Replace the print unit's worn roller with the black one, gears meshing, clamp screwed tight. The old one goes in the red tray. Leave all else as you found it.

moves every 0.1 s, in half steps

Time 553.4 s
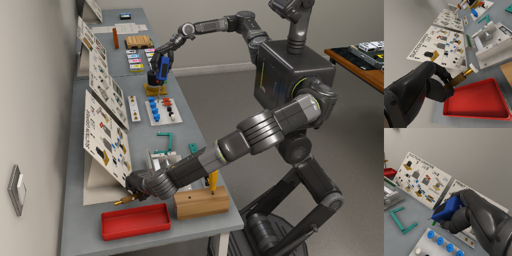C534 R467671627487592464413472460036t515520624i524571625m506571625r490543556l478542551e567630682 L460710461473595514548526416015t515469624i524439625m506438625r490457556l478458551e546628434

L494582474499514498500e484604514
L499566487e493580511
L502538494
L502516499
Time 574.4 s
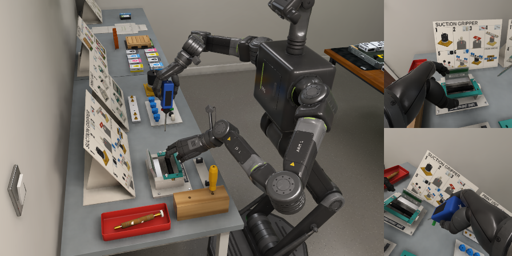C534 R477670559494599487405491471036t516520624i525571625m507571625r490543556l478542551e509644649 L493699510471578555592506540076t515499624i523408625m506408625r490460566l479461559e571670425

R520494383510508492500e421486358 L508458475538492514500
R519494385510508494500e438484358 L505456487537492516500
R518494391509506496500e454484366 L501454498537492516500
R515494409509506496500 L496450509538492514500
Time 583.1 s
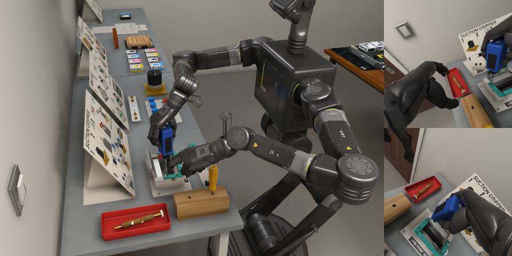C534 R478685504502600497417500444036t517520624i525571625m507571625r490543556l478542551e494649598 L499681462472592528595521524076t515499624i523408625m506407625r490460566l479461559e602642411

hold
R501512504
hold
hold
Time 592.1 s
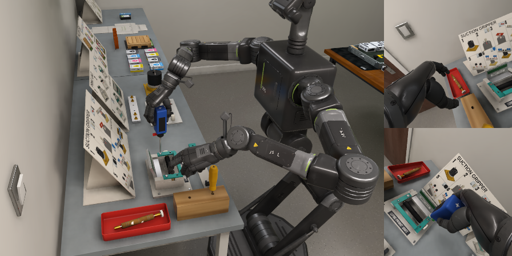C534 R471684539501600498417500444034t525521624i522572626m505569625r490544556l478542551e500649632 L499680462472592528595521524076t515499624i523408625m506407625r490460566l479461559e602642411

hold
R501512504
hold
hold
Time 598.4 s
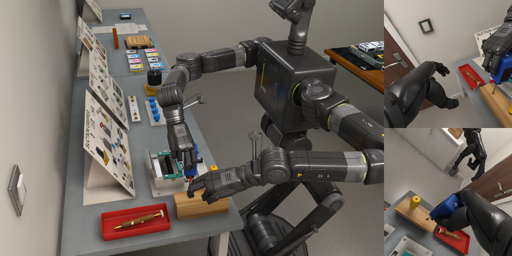C534 R500682473504600504534502406033t531522624i523572626m506567625r490544556l478542551e499640570 L515673430472589535595521524076t515499624i523408625m506407625r490460566l479461559e630632415

R501516502e501496496
R501510502t497538485i498477493e501498496
Re501498496
hold
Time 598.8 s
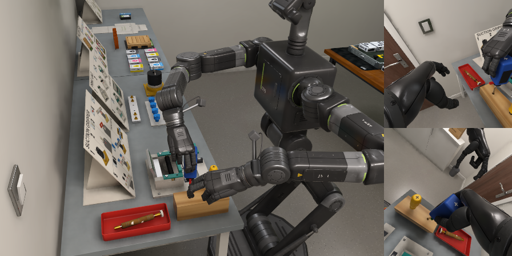C534 R499685473504600503535502406032t533522623i522572626m506567625r490544556l478542551e499640570 L515673430472589535595521524076t515499624i523408625m506407625r490460566l479461559e630632415

hold
R501502504
R501510504
R501520502
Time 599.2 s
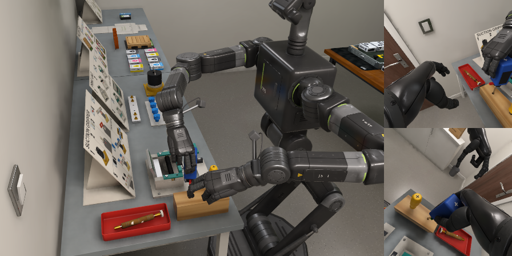C534 R499686473504600503535502406032t534523623i522572626m506567625r490544556l478542551e499640570 L515673430472589535595521524076t515499624i523408625m506407625r490460566l479461559e630632415

R501528502
R501548504
R500568506t487536487i499478493m500486494
R499570504
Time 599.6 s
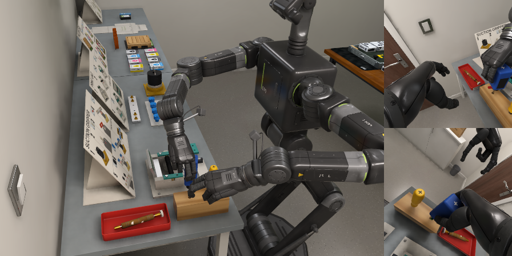C534 R500696473504600504535502406032t532522623i522572626m506567625r490544556l478542551e500645570 L515674430472589535595521524076t515499624i523408625m506407625r490460566l479461559e630632415

R499536502t495528492i500483496m500489496
R501516502t501511498i500494499m500495498
R503504503t506501499i499501500m500498499
Rt504500499i499502500m500500499
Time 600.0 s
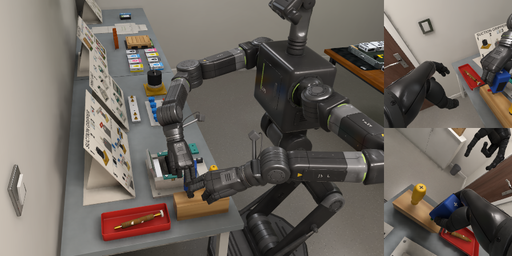C534 R499699473504600503535502406036t534520624i522574626m506568625r490544556l478542551e500648570 L515673430472589535595521524076t515499624i523408625m506407625r490460566l479461559e630632415

R501496502t502500499i499502500m500501500
Rt501499499i500502500m500502500
Rt497495500i500505500m500506500r500499501l500499501
Rt489490501i501510499m500512500r500500503l500500503
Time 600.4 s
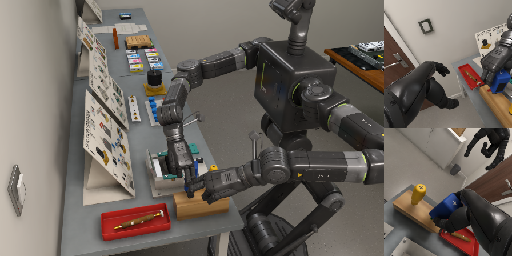C534 R499699473504600503535502406043t534517623i522578626m506572625r490543556l478541552e500648570 L515673430472589535595521524076t515499624i523408625m506407625r490460566l479461559e630632415

Rt486487502i501513500m500516501r500499505l500499503
Rt486491501i501508500r500496505l501498506
Rt491495500i501503500m500507500r500498506
Rt494499500r500500503l500500503
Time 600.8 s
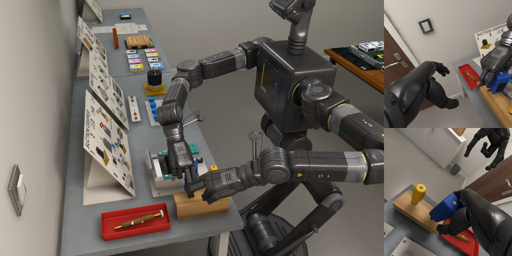C534 R499699473504600503535502406066t518506624i523588626m506587625r490540563l478539558e500648570 L515673430472589535595521524076t515499624i523408625m506407625r490460566l479461559e630632415

R501486502r500501503l500500502e499486496
R501462502t498500500r500500502e497472495
R499432504
R501406504
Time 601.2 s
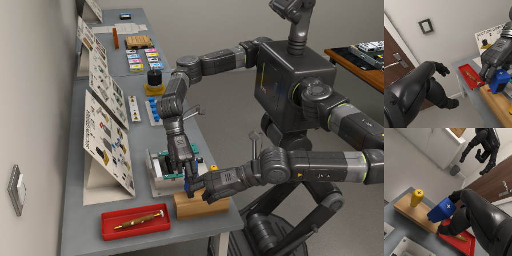C534 R499690473504600503535502406066t515506624i523588626m506587625r490541566l478539559e500644570 L515673430472589535595521524076t515499624i523408625m506407625r490460566l479461559e630632415

R500398516499506498500t500494500i500505500m500506500
R502402540495514497500t500489500i500511500m500511500e480448553
R499422566489524493500t500489500i500510500m500511500
R501452585487530493500
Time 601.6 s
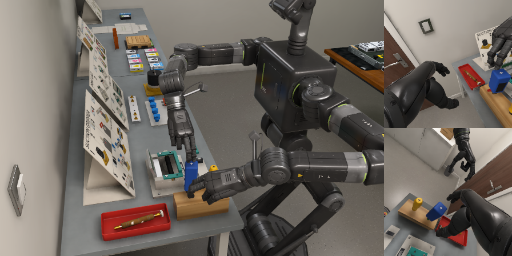C534 R499673481507600498524496403088t515495624i524598626m506598625r490541566l478539559e496634580 L515673430472589535595521524076t515499624i523408625m506407625r490460566l479461559e630632415

R501472593486534490500
R503482594486534490500
R503484592484534490500e499494624
R503484592486534492500e508492620
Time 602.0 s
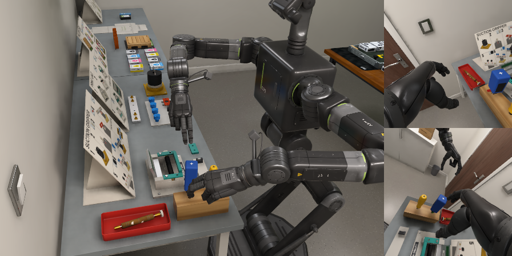C534 R500670499511598485500485401090t515494624i524599626m506600625r490541566l478539559e493634605 L515673430472589535595521524076t515499624i523408625m506407625r490460566l479461559e630632415

R503482594486536492500e517496618
R505484594486534490500e526498616
R505486594486534490500
R503484592486534490500
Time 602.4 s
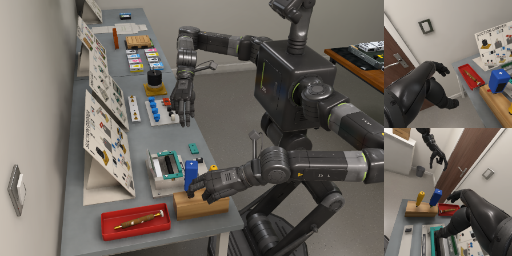C534 R501666517511596473475476406090t515494624i524599626m506600625r490541566l478539559e498633629 L515673430472589535595521524076t515499624i523408625m506407625r490460566l479461559e630632415

R504486590486534490500
R503486585486532490500
R501486575489528493500
R502490556491520494500
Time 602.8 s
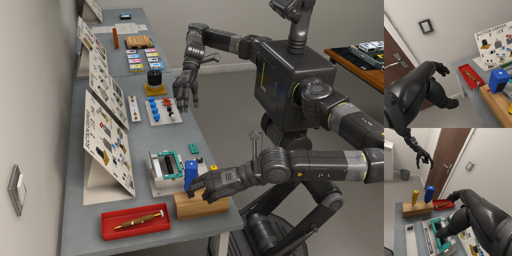C534 R501664532509592462455470416090t515494624i524599626m506600625r490541566l478539559e508635648 L515673430472589535595521524076t515499624i523408625m506407625r490460566l479461559e630632415

R502494533495512497500
R498498516
hold
R498500501
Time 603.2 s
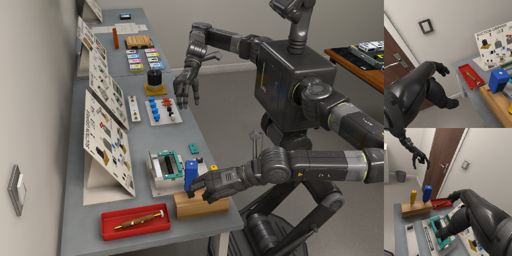C534 R501663535509591460452469418090t515494624i524599626m506600625r490541566l478539559e512636653 L515673430472589535595521524076t515499624i523408625m506407625r490460566l479461559e630632415

L499498502
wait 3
R498500501
hold
hold
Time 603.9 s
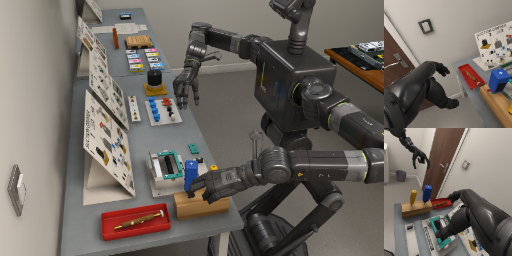C534 R501663535509591460452469418090t515494624i524599626m506600625r490541566l478539559e512636653 L515673430472589535595521524076t515499624i523408625m506407625r490460566l479461559e630632415

hold
hold
hold
hold
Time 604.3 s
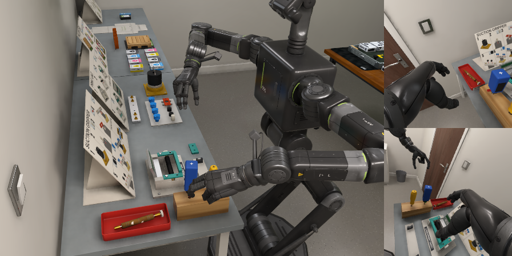C534 R501663535509591460452469418090t515494624i524599626m506600625r490541566l478539559e512636653 L515673430472589535595521524076t515499624i523408625m506407625r490460566l479461559e630632415

hold
hold
hold
hold
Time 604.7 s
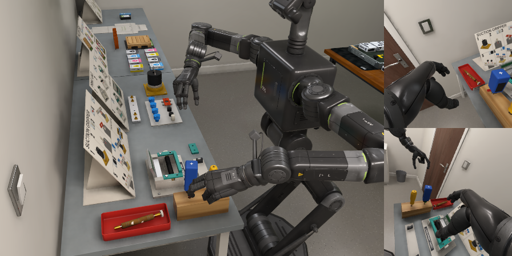C534 R501663535509591460452469418090t515494624i524599626m506600625r490541566l478539559e512636653 L515673430472589535595521524076t515499624i523408625m506407625r490460566l479461559e630632415

done
